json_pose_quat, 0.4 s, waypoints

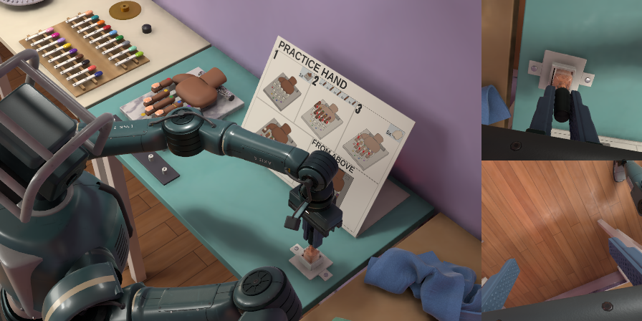R 58 -589 950, 0 0 -100, 0 100 0, 110. L 516 -125 867, 0 1 -100, -26 96 1, 18. Base. Camera 32 -912 2045, 27 65 -72, 91 -41 -3
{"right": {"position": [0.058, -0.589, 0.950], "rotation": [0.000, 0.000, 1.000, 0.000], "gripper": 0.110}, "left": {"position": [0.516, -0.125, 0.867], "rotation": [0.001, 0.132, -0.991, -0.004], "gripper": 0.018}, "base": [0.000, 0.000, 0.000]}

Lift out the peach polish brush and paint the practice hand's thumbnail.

{"left": {"position": [0.516, -0.125, 0.855], "gripper": 0.008}}
